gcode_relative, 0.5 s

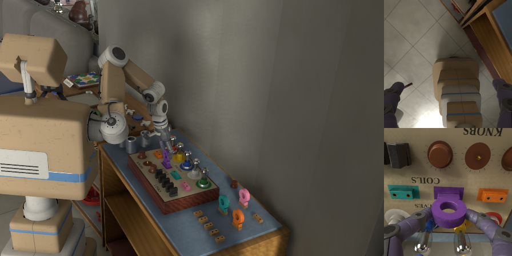R 320 -447 135, 13 -19 -97, 85 52 1, 42, tips 0 -28 145, 0 30 146. L 404 69 254, 0 0 -100, 0 -100 0, 126, tips 0 75 146, 0 -74 147. Base. Camera -1255 -582 1079, 89 2 -46, 5 -100 6

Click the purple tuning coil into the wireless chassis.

T1 G91 G1 X0.0 Y-0.3 Z10.1 A0.0 B0.0 C0.0 S49.6
T1 M100 (thumb) 0.0 -36.3 12.7
T1 M100 (index) 0.0 49.6 20.8
T2 G91 G1 X-0.3 Y0.1 Z0.2
